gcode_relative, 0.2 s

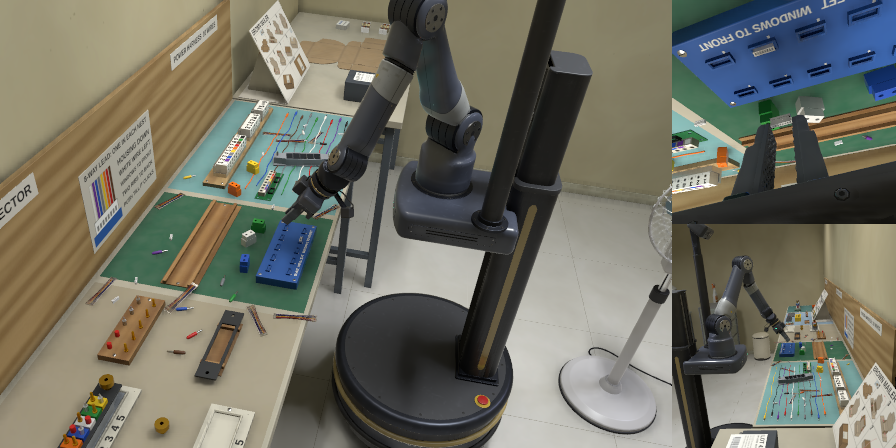R 416 250 93, 58 -10 -81, 7 100 -7, 17. Base. Camera 172 1387 922, 9 -80 -59, -98 -17 8

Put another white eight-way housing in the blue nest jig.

G91 G1 X-21.4 Y28.8 Z-18.9 A2.9 B0.7 C2.1 S0.2
